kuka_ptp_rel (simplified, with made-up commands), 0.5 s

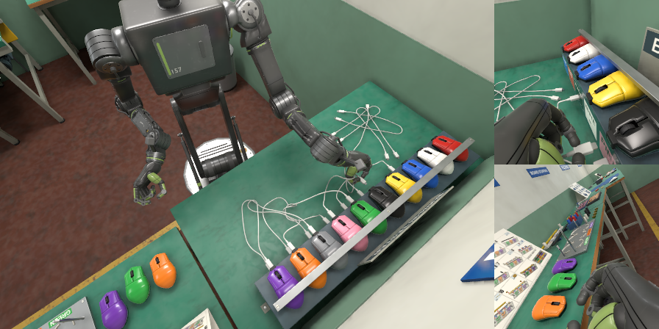R joints -25 12 -14 128 -55 -55 141, 408 -260 105, 92 16 -35, 17 -99 -1, 10, tips 17 29 107, 18 65 108, 6 43 74, -10 40 66, -22 39 59. L joints 34 12 -4 79 -32 -95 107, 585 412 101, 47 15 -87, 28 -96 -2, 2, tips 17 -33 107, 18 -56 110, 6 -45 62, -10 -43 56, -22 -42 51. Torso joints 457. Base. Camera 790 -31 855, -47 13 -87, 35 94 -5

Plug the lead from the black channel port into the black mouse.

R: PTP_REL {A1 -0.06, A2 0.00, A3 0.00, A4 0.05, A5 -0.04, A6 0.01, A7 0.03}
R: GRIP(10.2)
L: PTP_REL {A1 3.30, A2 -0.31, A3 -0.02, A4 -5.50, A5 -0.34, A6 1.79, A7 0.96}
L: GRIP(0.0)
